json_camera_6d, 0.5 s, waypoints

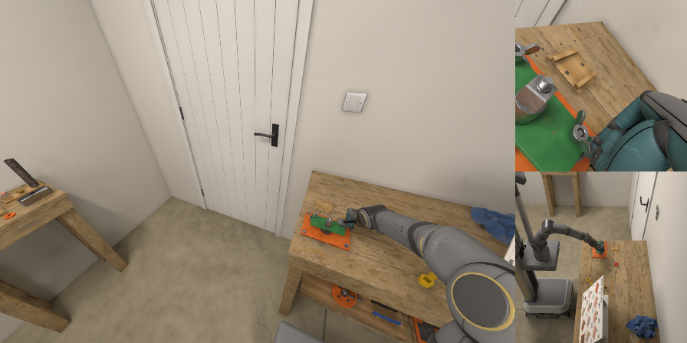R 358 217 687, 0 80 60, 31 -57 76, 0, tips 18 37 68, 15 39 104, 5 36 63. Base. Camera 643, 0 -80 -60
{"arm": {"position": [0.358, 0.217, 0.687], "rotation": [-0.950, -0.185, 0.250, 0.311, -0.572, 0.759], "gripper": 0.000, "thumb": [0.018, 0.037, 0.068], "index": [0.015, 0.039, 0.104], "middle": [0.005, 0.036, 0.063]}, "base": [0.000, 0.000, 0.000]}

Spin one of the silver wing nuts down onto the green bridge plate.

{"arm": {"position": [0.327, 0.215, 0.690], "rotation": [-0.951, -0.185, 0.249, 0.310, -0.570, 0.761], "gripper": 0.000, "thumb": [0.018, 0.038, 0.068], "index": [0.016, 0.033, 0.101], "middle": [0.005, 0.036, 0.063]}, "base": [0.000, 0.000, 0.000]}
